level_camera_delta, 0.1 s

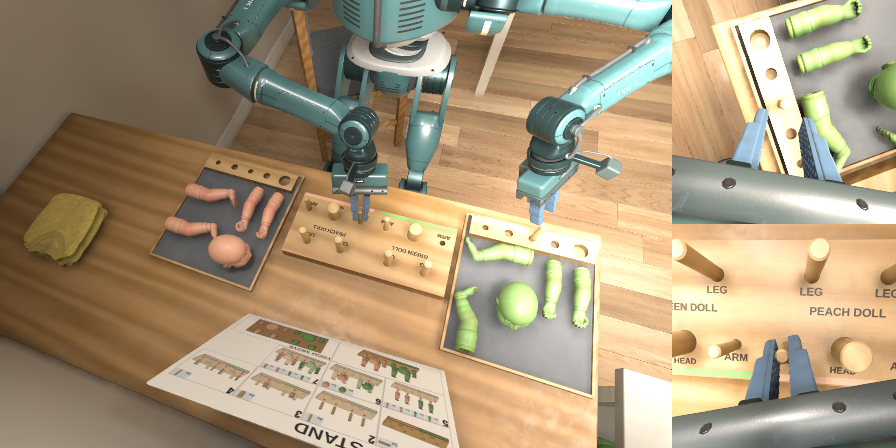R -3 686 358, -2 93 -37, -100 0 7, 11. L 355 635 321, 25 92 -29, -75 0 -66, 32. Base. Camera 755, -8 90 44, 100 8 0

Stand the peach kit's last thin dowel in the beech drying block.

R500506500501500500489 L500500500
